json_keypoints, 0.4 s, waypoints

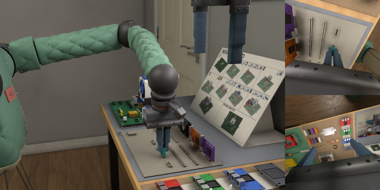R 576 -591 362, 0 0 -100, 0 100 0, 110. L 593 -269 32, 0 0 -100, -100 0 0, 7. Base. Camera 324 -1054 435, 25 93 -28, 96 -26 -2
{"right": {"points": [576.5, -590.9, 482.2, 576.3, -655.8, 362.2, 576.3, -525.8, 362.3]}, "left": {"points": [593.3, -268.4, 152.3, 579.6, -268.9, 32.3, 606.3, -268.9, 32.3]}, "base": [0.0, 0.0, 0.000]}

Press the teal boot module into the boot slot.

{"right": {"points": [576.3, -591.0, 482.2, 576.1, -655.9, 362.2, 576.1, -525.9, 362.3]}, "left": {"points": [593.0, -264.5, 167.6, 582.8, -265.0, 47.6, 602.8, -265.0, 47.6]}}
